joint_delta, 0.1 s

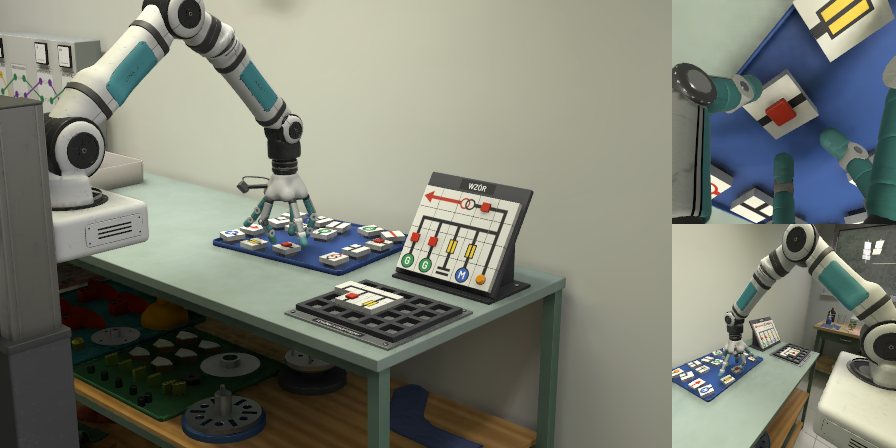R joints -2 44 94 0 42 8, 635 24 913, 1 0 -100, 100 -9 1, 61, tips 0 -39 147, 109 -35 133, 23 31 147, -23 31 147, -110 -35 132. Torso joints 744. Base. Camera -882 -1652 1574, 68 68 -27, 70 -71 -1

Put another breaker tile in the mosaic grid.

R500503499500498500499t500499500i504499496m500501500r500501500l497499496 B500500500
